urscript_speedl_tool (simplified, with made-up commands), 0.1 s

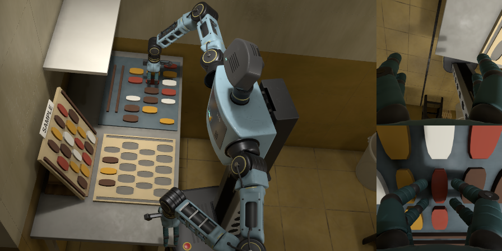R -5 1585 1434, 0 100 0, -2 0 -100, 35, tips 19 -25 131, 19 26 131, -19 25 131, -19 -26 132. L 88 1457 588, 0 100 0, -20 0 98, 112, tips 19 66 131, 19 -66 131, -19 -66 131, -19 66 131. Base. Camera 1628, 9 81 58, 99 -11 0

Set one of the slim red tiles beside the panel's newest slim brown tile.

right: speedl(in_tool([0.002, 0.006, -0.002, 0.00, 0.00, 0.00]), a=5)
right: rq_move(176)
right: set_thumb([0.000, 0.000, 0.000])
right: set_index([0.000, 0.000, 0.000])
right: set_middle([0.000, 0.000, 0.000])
right: set_ring([0.000, 0.000, 0.000])
left: speedl(in_tool([0.000, 0.000, 0.000, 0.00, 0.00, 0.00]), a=5)
left: rq_move(0)
left: set_thumb([0.000, 0.000, 0.000])
left: set_index([0.000, 0.000, 0.000])
left: set_middle([0.000, 0.000, 0.000])
left: set_ring([0.000, 0.000, 0.000])
set_base([0.000, 0.000, 0.00])
